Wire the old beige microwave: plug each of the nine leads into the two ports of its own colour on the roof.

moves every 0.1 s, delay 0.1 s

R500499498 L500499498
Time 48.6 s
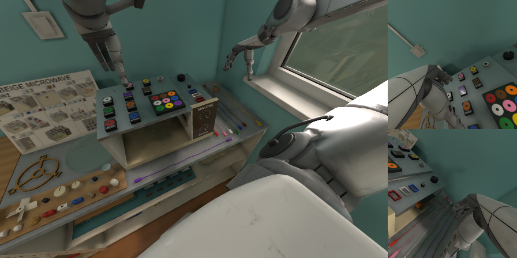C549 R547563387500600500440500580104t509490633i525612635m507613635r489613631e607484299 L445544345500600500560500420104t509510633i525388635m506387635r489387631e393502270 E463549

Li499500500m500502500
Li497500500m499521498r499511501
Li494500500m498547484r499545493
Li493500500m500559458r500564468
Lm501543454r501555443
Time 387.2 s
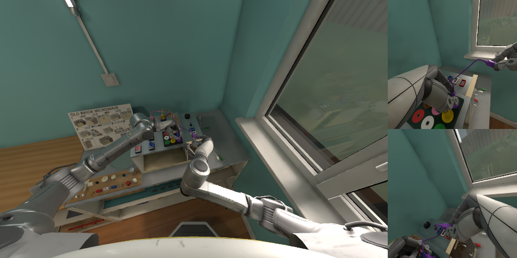C549 R503629349457550575587499550001t516538635i517562635m507548569r489546561e574640268 L478647365544588481450506414000t517458633i518437635m507452568r489453560e387613285 E500549

L500506499t503472487
L500503499t503472487
L500500499t503472487
L501498499t503472487
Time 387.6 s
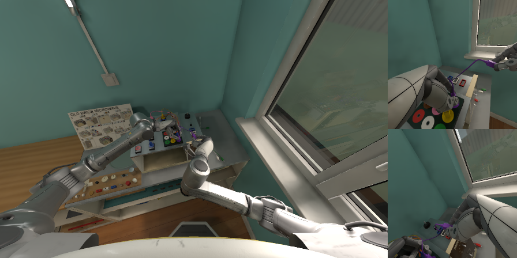C549 R503629349457550575587499550001t516538635i517562635m507548569r489546561e575640267 L478646365543588481450506414000t517458633i518437635m507452568r489453560e387613285 E500549

L501497500t503472487
L501499500t503472487
L500503500t503472487
Rt501508498 L500506499t503472487
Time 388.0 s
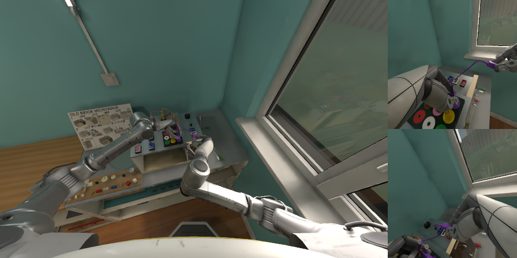C549 R503628349457550575587499550001t516538635i517562635m507548569r489546561e575640267 L478646365543588481450506414000t517458633i518437635m507452568r489453560e387613285 E500549

L500508499t503472487
Lt503472487
Lt503472487
Lt503472487
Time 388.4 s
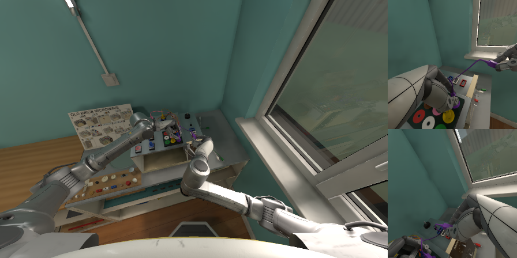C548 R503629349457550575587499550001t516538635i517562635m507548569r489546561e574640268 L477646366544588481450506414000t517458633i518437635m507452568r489453560e387613286 E500549

Lt503472487
Lt503472487
L501505499t503472487
L501502499t503472487
L500499499t503472487
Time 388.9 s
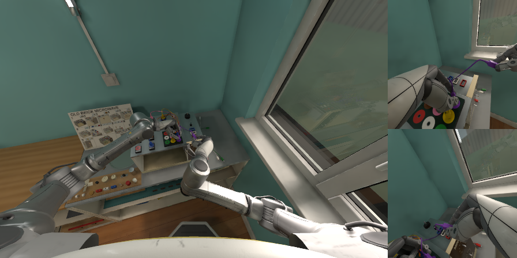C548 R503629349457550575587499550001t516538635i517562635m507548569r489546561e575640268 L478646366543588481450506414000t517458633i518437635m507452568r489453560e387613286 E500549

L500497499t503472487
L500497497t503472487
L500498496t503472487
Rt500508498 L500502496t503472487
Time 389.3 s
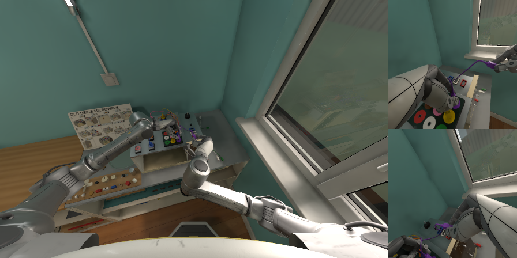C549 R503629348457550575587499550001t516538635i517562635m507548569r489546561e575640267 L477645364543588480450505414000t517458633i518437635m507452568r489453560e386613284 E500549

Rt500508498 L500505497t503472487
Rt500508498 L500507498t503472487
Rt500508498 L500508498t503472487
Rt500508498 Lt503472487
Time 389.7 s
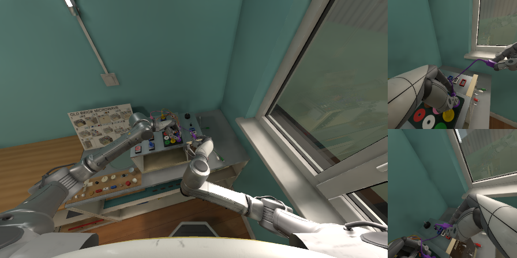C549 R503629349457550575587499550001t516538635i517562635m507548569r489546561e574640267 L477646365544588481450506414000t517458633i518437635m507452568r489453560e386613285 E500549

Rt500508498 Lt503472487
Rt500508498 Lt503472487
Rt500508498 Lt503472487
Rt500508497 L500506498t503472487
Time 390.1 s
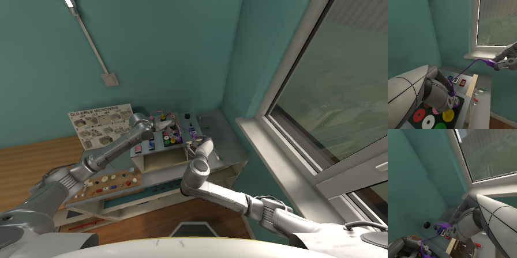C549 R503629349457550575587499550001t516538635i517562635m507548569r489546561e574640268 L477646365544588481450506414000t517458633i518436635m507452568r489453560e386613285 E500549

Rt500508497 L500504498t503472487
Rt500508498 L500501499t503472487
Rt500508498 L500498500t503472487
Rt500508498 L500497500t503472487
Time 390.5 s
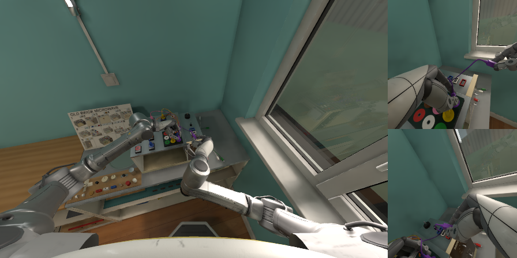C549 R503629349457550575587499550001t516538635i517561635m507548569r489546561e574640267 L477646365543588481450506414000t517458633i518437635m507452568r489453560e386613285 E500549

Rt500509498 L500500500t503472487
Rt500508498 L500503500t503472487
Rt500508498 L500506499t503472487
Rt500508497 L500508498t503472487
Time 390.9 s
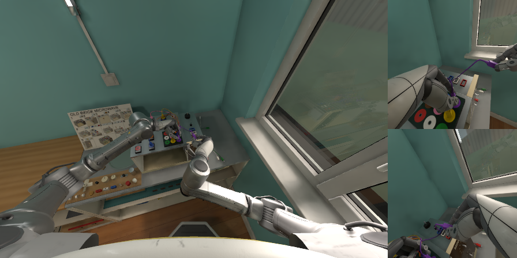C549 R503628349457550575587499550001t516538635i517562635m507548569r489546561e575640267 L477646365543588481450506414000t517458633i518437635m507452568r489453560e386613285 E500549

Rt500508497 L500508499t503472487
Rt500508498 Lt503472487
Rt500508498 Lt503472487
Rt500508498 Lt503472487
